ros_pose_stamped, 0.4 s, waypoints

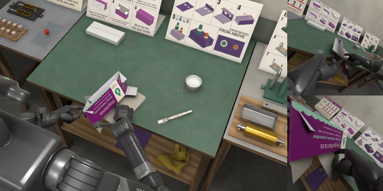R 434 -97 798, 18 15 -97, 89 38 23, 0, tips 32 78 95, 29 111 121, 5 40 64, -10 38 59, -22 37 54. L 323 21 858, 18 -87 -47, -97 -24 8, 0, tips 33 -78 94, 29 -112 121, 5 -40 64, -10 -38 58, -22 -37 55. Base. Camera -190 -486 1976, 54 24 -81, 42 -91 1
right_pose: {position: {x: 0.4336, y: -0.0968, z: 0.7981}, orientation: {x: 0.543, y: 0.831, z: 0.116, w: 0.035}}
right_gripper: {position: 0.0000}
right_thumb: {thumb_x: 0.0323, thumb_y: 0.0780, thumb_z: 0.0946}
right_index: {index_x: 0.0288, index_y: 0.1108, index_z: 0.1212}
right_middle: {middle_x: 0.0054, middle_y: 0.0404, middle_z: 0.0642}
right_ring: {ring_x: -0.0099, ring_y: 0.0375, ring_z: 0.0587}
right_little: {little_x: -0.0223, little_y: 0.0371, little_z: 0.0541}
left_pose: {position: {x: 0.3234, y: 0.0212, z: 0.8578}, orientation: {x: 0.686, y: -0.511, z: 0.386, w: 0.344}}
left_gripper: {position: 0.0000}
left_thumb: {thumb_x: 0.0331, thumb_y: -0.0783, thumb_z: 0.0941}
left_index: {index_x: 0.0291, index_y: -0.1123, index_z: 0.1214}
left_middle: {middle_x: 0.0054, middle_y: -0.0402, middle_z: 0.0642}
left_ring: {ring_x: -0.0102, ring_y: -0.0381, ring_z: 0.0584}
left_little: {little_x: -0.0223, little_y: -0.0374, little_z: 0.0550}
base: {forward: 0.0000, left: 0.0000, turn_left: 0.000}

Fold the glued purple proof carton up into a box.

right_pose: {position: {x: 0.4275, y: -0.0950, z: 0.7894}, orientation: {x: 0.536, y: 0.838, z: 0.097, w: 0.026}}
right_thumb: {thumb_x: 0.0327, thumb_y: 0.0781, thumb_z: 0.0953}
right_index: {index_x: 0.0298, index_y: 0.0878, index_z: 0.1262}
right_middle: {middle_x: 0.0054, middle_y: 0.0404, middle_z: 0.0641}
right_ring: {ring_x: -0.0098, ring_y: 0.0379, ring_z: 0.0591}
right_little: {little_x: -0.0222, little_y: 0.0371, little_z: 0.0540}
left_pose: {position: {x: 0.3262, y: 0.0168, z: 0.8609}, orientation: {x: 0.677, y: -0.520, z: 0.389, w: 0.346}}
left_thumb: {thumb_x: 0.0334, thumb_y: -0.0776, thumb_z: 0.0939}
left_index: {index_x: 0.0360, index_y: -0.1146, index_z: 0.1186}
left_middle: {middle_x: 0.0054, middle_y: -0.0395, middle_z: 0.0642}
left_ring: {ring_x: -0.0102, ring_y: -0.0381, ring_z: 0.0583}
left_little: {little_x: -0.0218, little_y: -0.0375, little_z: 0.0556}
